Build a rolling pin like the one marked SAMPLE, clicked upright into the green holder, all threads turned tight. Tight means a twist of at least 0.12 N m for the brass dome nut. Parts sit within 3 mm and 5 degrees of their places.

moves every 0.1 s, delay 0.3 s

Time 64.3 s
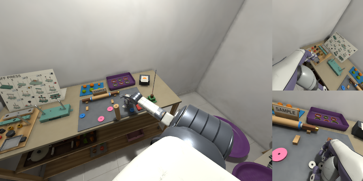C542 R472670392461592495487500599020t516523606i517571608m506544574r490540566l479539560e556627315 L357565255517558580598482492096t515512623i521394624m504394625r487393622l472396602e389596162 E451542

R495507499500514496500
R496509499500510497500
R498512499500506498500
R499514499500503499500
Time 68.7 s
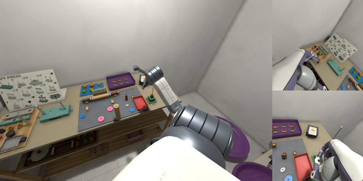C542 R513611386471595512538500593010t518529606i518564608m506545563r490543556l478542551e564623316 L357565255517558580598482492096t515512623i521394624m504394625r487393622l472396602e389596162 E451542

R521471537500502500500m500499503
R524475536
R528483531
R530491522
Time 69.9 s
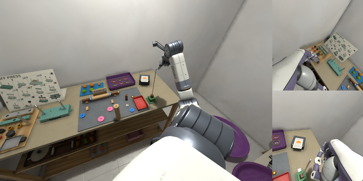C542 R539591411472595512541500591010t517529606i518564608m506544566r490542559l478541553e568606333 L357565255517558580598482492096t515512623i521394624m504394625r487393622l472396602e389596162 E451542

R498501501
R494503504
R491505506
R490506507e500498502
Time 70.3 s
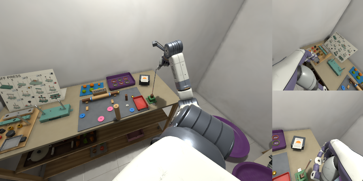C542 R538591411472595513542500591010t518529606i518564608m506544567r490542560l479541554e568606333 L357565255517558580598482492096t515512623i521394624m504394625r487393622l472396602e389596162 E451542

R492508506
R496508503
R498508501
R500506500
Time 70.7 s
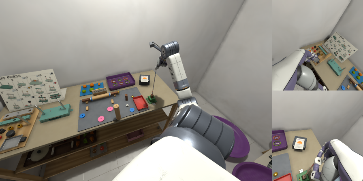C542 R535592413472595513542500591010t518529606i518564608m506544568r490542560l479541554e568606334 L357565255517558580598482492096t515512623i521394624m504394625r487393622l472396602e389596162 E451542

R500505500
R500503500
hold
hold
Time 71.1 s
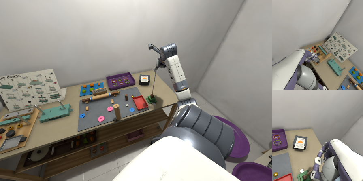C542 R534596414472595513542500591010t518529606i518564608m506544568r490542560l479541554e567607333 L357565255517558580598482492096t515512623i521394624m504394625r487393622l472396602e389596162 E451542

hold
R500505500
R500512500
R500522500
R500531500
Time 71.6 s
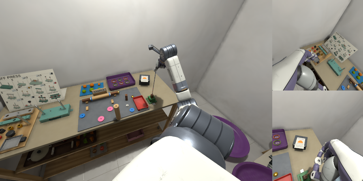C542 R534596414472595513542500591010t518529606i518564608m506544568r490542560l479541554e567608333 L357565255517558580598482492096t515512623i521394624m504394625r487393622l472396602e389596162 E451542

R500537500
R500539500
R500540500
R500540499
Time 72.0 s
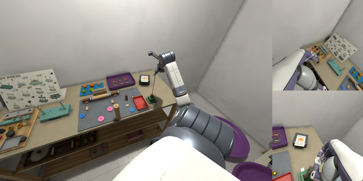C542 R534605414472595513542500591010t518529606i518564608m506544568r490542560l479541554e567612328 L357565255517558580598482492096t515512623i521394624m504394625r487393622l472396602e389596162 E451542

R500541499e501512481
R500541500
R501541500
R500540500
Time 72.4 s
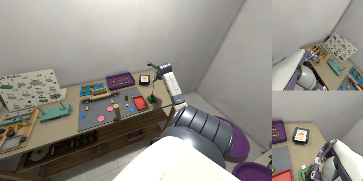C542 R534624414472595512542501591010t518529606i518564608m506544568r490542560l479541554e566620320 L357565255517558580598482492096t515512623i521394624m504394625r487393622l472396602e389596162 E451542

R500540500
R500540500
R500539500
R500534500
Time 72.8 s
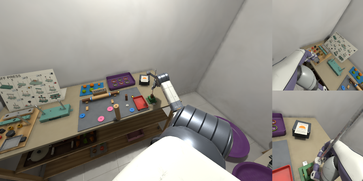C542 R534642414472595512542501591010t518529606i518564608m506544568r490542560l479541554e565624312 L357565255517558580598482492096t515512623i521394624m504394625r487393622l472396602e389596162 E451542

R500528499
R500520500
R500512500
R500506500
